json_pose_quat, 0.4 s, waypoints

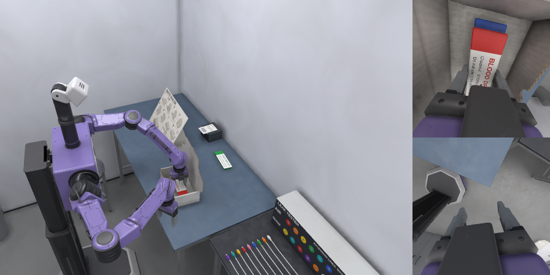R 386 -330 1001, 0 0 -100, 64 -77 0, 72. L 551 6 840, -1 0 -100, -100 0 1, 56. Base. Camera 158 -1265 2222, 31 73 -61, 93 -36 4
{"right": {"position": [0.386, -0.330, 1.001], "rotation": [0.000, -0.941, -0.340, -0.001], "gripper": 0.072}, "left": {"position": [0.551, 0.006, 0.840], "rotation": [0.002, 0.707, -0.707, -0.003], "gripper": 0.056}, "base": [0.000, 0.000, 0.000]}

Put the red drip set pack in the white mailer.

{"right": {"position": [0.385, -0.330, 1.001]}, "left": {"position": [0.551, 0.006, 0.832], "rotation": [0.001, 0.707, -0.707, -0.001], "gripper": 0.054}}
